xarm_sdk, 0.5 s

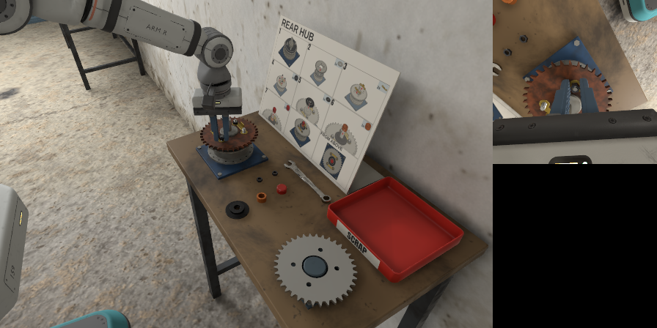R 674 98 98, 0 0 -100, -93 37 0, 14. Base. Camera 498 -594 605, 25 72 -65, 93 -36 -4
arm.set_servo_cartesian([674.3, 97.7, 98.3, 179.7, 0.0, -112.0])
arm.set_gripper_position(108)
base.move(0.0, 0.0, 0.0)

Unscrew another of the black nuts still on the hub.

arm.set_servo_cartesian([678.7, 98.5, 98.1, 179.7, -0.1, -55.4])
arm.set_gripper_position(68)
base.move(-0.1, 0.0, 0.0)
